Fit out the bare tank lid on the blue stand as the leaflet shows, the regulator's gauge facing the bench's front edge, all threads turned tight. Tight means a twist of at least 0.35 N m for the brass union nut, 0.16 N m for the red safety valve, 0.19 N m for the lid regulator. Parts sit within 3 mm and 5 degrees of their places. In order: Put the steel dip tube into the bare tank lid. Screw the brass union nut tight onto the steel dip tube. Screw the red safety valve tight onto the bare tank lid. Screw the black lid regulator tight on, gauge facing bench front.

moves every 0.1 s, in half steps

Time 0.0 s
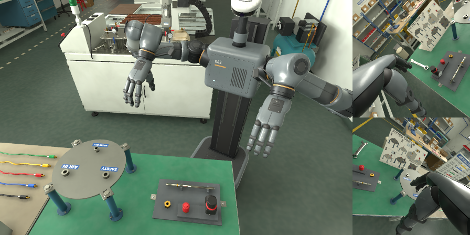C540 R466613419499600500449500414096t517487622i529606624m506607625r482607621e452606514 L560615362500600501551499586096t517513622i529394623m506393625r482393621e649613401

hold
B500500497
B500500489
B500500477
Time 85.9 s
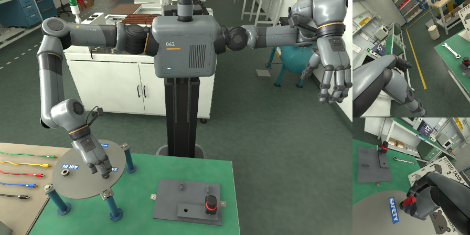C540 R434648360500600501562501422017t517529623i525563624m506563624r486543556e386564451 L597581378500600501496499600096t517513622i529394623m506393625r482393621e635575472

R497500500500502500500
hold
R500500500t502518495i499491497m500492497 L501500501
R500500500500498500500t500504499i500498499m500498499 L500500500
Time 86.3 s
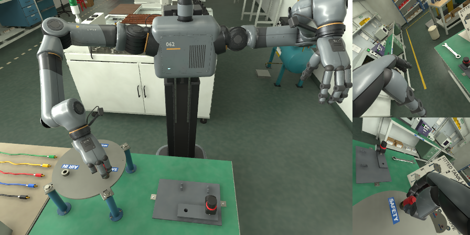C540 R434648360500600501561501421017t517529623i525563624m506563624r486543556e386564451 L597581378500600501496499600096t517513622i529394623m506393625r482393621e635576472

R499502499500496500500t500499500i500501500m500501500
R500502500500496500500t500499500i500501500m500501500
R500502500500484500500t500499500i500502500m500502500
R500502500501452501500t500498500i500502500m500502500
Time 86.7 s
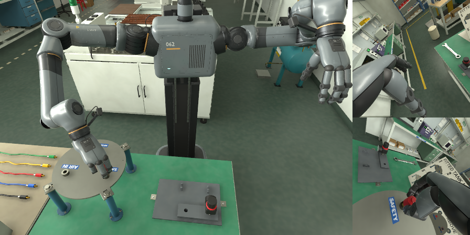C540 R434648360500600501566501425022t517527623i525565624m506565624r486543556e386565451 L597581378500600501496499600096t517513622i529394623m506393625r482393621e635575472

R500500500500424500500t500493500i501507500m500507500r500499503 L500500500
R499500499500408500500i501508500m500510500r500498506 L500500500
R499500499500400500500i501506500m500506500r500497507
R499500499500398500500r500499506
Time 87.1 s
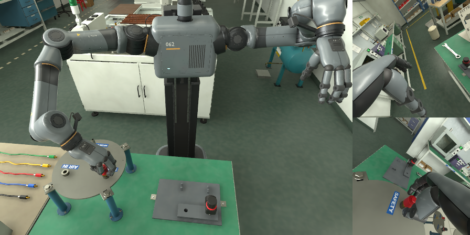C540 R434648360500600501598500482036t517521623i526573624m506574624r487541562e389572440 L597581378500600501496499600096t517513622i529394623m506393625r482393621e635576472

R499500499500398500500r500500504
R500500500500398500500r500500503
R500500500501398501500e566510423
R500498497500398503500
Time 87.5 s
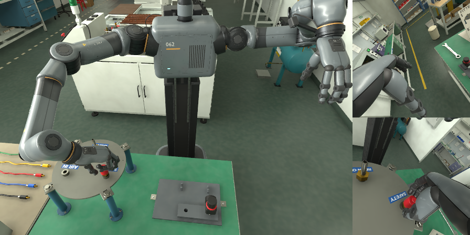C540 R433648360501600501583499556037t517520623i526574624m506574624r487540566e401577424 L597581378500600501496499600096t517513622i529394623m506393625r482393621e635576472

R498496496500400503500
R499500499500398503500
R499500499499398504500
R500498497499398504500
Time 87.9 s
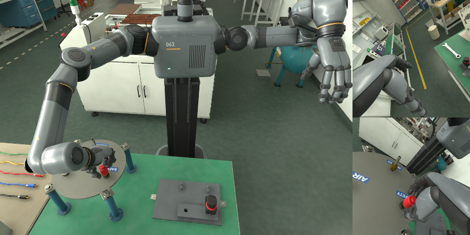C540 R433648359501600501521499598037t517520623i526574624m506574624r487540566e413577414 L597581378500600501496499600096t517513622i529394623m506393625r482393621e635576472

R500498497500398503500e532466483
R499498499500398503500
R499498499497396503500
R500498497497396503500
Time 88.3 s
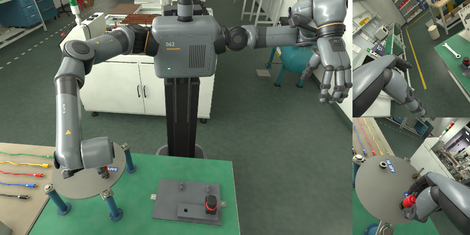C540 R433648359500600501447499585037t517520623i526574624m506574624r487540566e417569412 L597581378500600501496499600096t517513622i529394623m506393625r482393621e635576472

R499498499499398501500
R499498499499398501500
R500500500499400501500
R503500500500400500500
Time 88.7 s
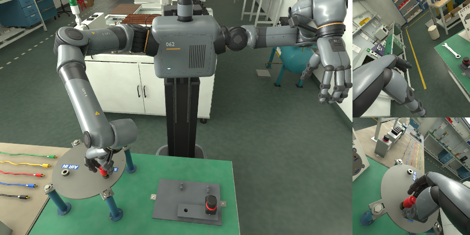C540 R433648358499600500403499523037t517520623i526574624m506574624r487540566e412561417 L597581378500600501496499600096t517513622i529394623m506393625r482393621e635576472

R503498500500398500500
R501498501500398500500
R500500503500400500500
R500500503499400499500
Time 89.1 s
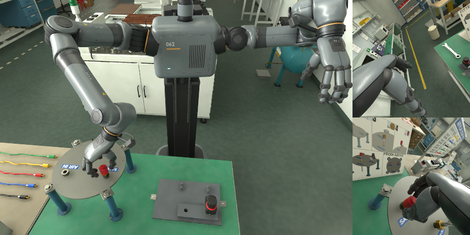C540 R433647358499600501415499447037t517520623i526574624m506574624r487540566e401556429 L597581378500600501496499600096t517513622i529394623m506393625r482393621e635576472

R501500501499404499500
R501500501500438500500
R499500501
hold
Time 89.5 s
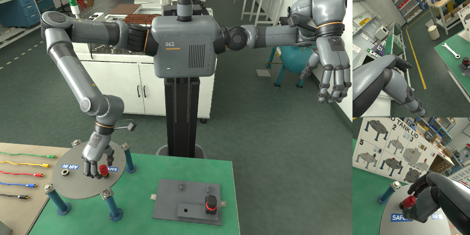C540 R433647359499600500448500414037t517520623i526574624m506574624r487540566e394556438 L596580378500600501496499600096t517513622i529394623m506393625r482393621e635576472

hold
Rt500502500i500498500m500499500
Rt500505500i500496500m500496500
Ri500496500
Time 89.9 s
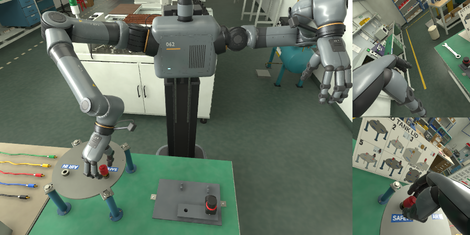C540 R434647359499600500448500415034t517522623i526572624m506573624r487540566e394556438 L597581378500600501496499600096t517513622i529394623m506393625r482393621e635576472

Rt500504500i500496500m500496500
Rt500503500i500496500m500496500
Rt500503500i500496500
Rt499503500i500496500m500496500
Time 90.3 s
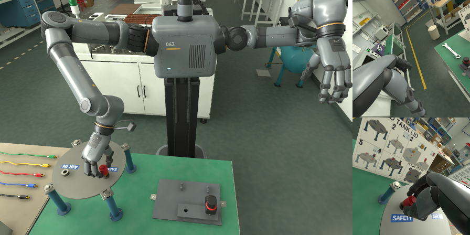C540 R434647359499600501448500415025t517526623i525567624m506568624r487540566e394556438 L597581378500600501496499600096t517513622i529394623m506393625r482393621e635576472

Rt500499500i500496500m500496501
Ri500496500m500496501
Rt500501500i500501500m500501500
Rt500510498i500496499m500497498r500500499
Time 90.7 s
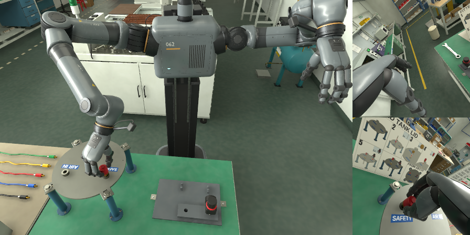C540 R433647359499600500447500415022t517525624i525564625m506565625r487540566e394556438 L597581378500600501496499600096t517513622i529394623m506393625r482393621e635576472

Rt501520495i499492497m500493496r500500497
R500500500500504500500t502525492i499487496m500489496
R499500499500538500500t503524492m500489496r500500497e522494471
R497500497500580500500t503525491i499487495m500488495r500500497
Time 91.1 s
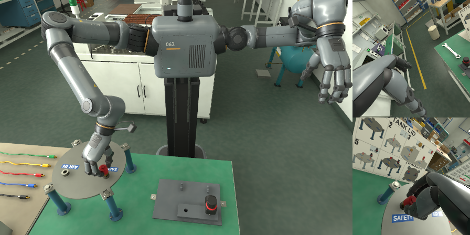C540 R434648359500600500438500422018t517529623i525563624m506564624r487540563e396555436 L597581378500600501496499600096t517513622i529394623m506393625r482393621e635576472

R497500497500600500500t503527490i499486495m500487495
R497500497500602500500r500500497 L499500499
R496500499500604500500t504527490i499487496
R497500500500604500500r500501497
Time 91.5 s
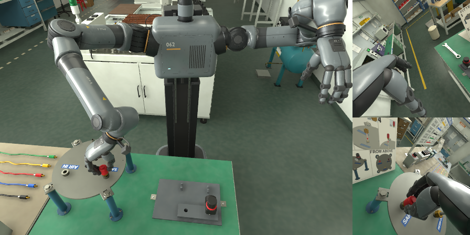C540 R433647358500600500401500487018t516529623i525562624m506564624r487540560e407559422 L597581378500600501496499600096t517513622i529394623m506393625r482393621e635575472

R497500500501604501500e545530454
R497500500501602501500
R497500500500602500500r500501499
R499500501500604500500 L501500501
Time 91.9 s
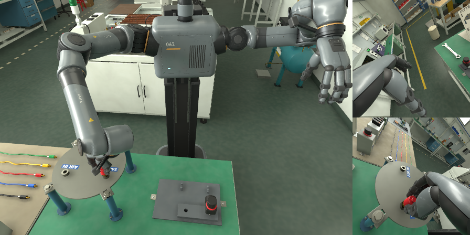C540 R433647359499600501421499561018t516529623i525562624m506564624r487541558e415566414 L597581378500600501496499600096t517513622i529394623m506393625r482393621e635575472

R499500501500604500500
R499500501499602499500r500501499
R499500501499602499500
R499500501500602500500
